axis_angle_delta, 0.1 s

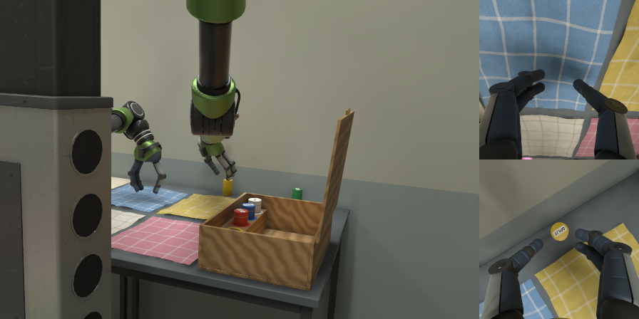R 764 38 884, 47 -21 -86, -41 -91 0, 50, tips 0 -34 145, 12 33 146, -12 33 147. L 574 219 848, 0 0 -100, -1 -100 0, 44, tips 0 31 146, 12 -30 147, -12 -30 147. Base. Camera -590 -529 1200, 92 35 -18, 36 -93 5

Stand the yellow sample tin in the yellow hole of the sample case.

right position: 1.3 -0.5 -2.3; rotation: 0.01 0.31 0.95 0.4; gripper: 5.0; thumb: 0.0 0.0 0.0; index: 0.0 0.0 0.0; middle: 0.0 0.1 0.0
left position: 0.0 0.0 0.0; gripper: 4.4; thumb: 0.0 0.0 0.0; index: 0.0 -0.1 0.0; middle: 0.0 -0.1 0.0
base: 0.0 0.0 0.0
